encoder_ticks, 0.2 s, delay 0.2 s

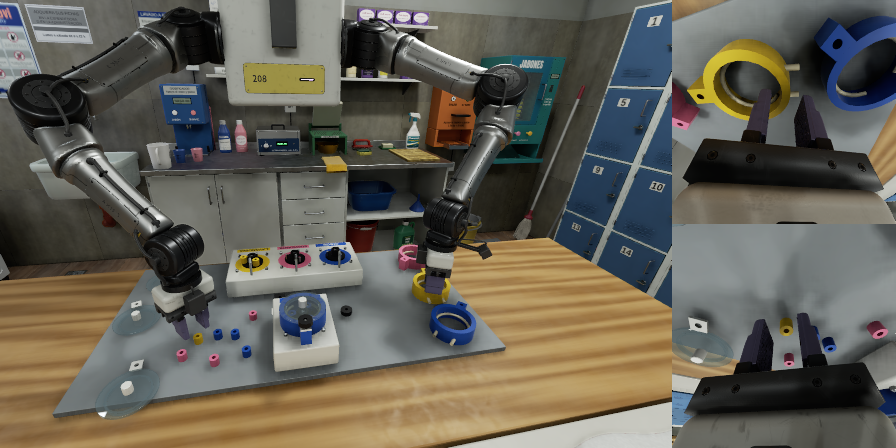R joints 64 34 -114 83 69 -51 21, 472 -222 51, 0 0 -100, -64 77 0, 31. L joints 70 46 -122 90 70 -45 -58, 440 315 67, 0 0 -100, 91 -42 0, 30. Torso joints 574. Base. Camera 1000 -38 504, -89 18 -42, 19 98 2
2775,2440,756,2987,2830,1470,2282,31,2841,2571,655,3076,2839,1541,1394,30,574,0,0,2048

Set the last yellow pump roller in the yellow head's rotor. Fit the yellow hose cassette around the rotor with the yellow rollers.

2766,2434,756,2975,2826,1476,2280,31,2832,2565,655,3064,2838,1549,1389,30,574,0,0,2048
